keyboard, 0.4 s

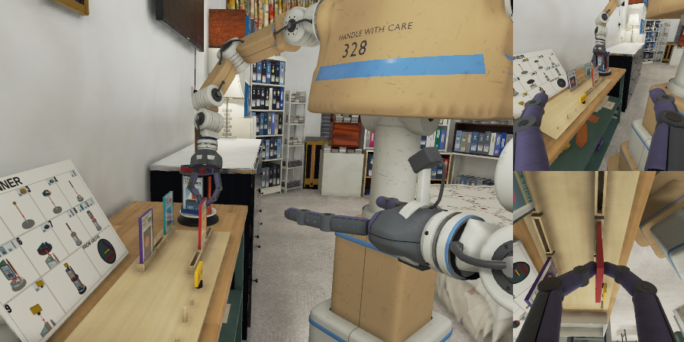R -141 276 993, -1 95 -31, 100 0 -4, 1, tips 0 -8 145, 0 10 146. L 119 132 460, -42 7 90, 91 -1 42, 126, tips 0 75 146, 0 -74 147. Base. Camera 1223, 1 18 98, 100 -3 0

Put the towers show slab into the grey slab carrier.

R> a2 r71 w8 e4 x1
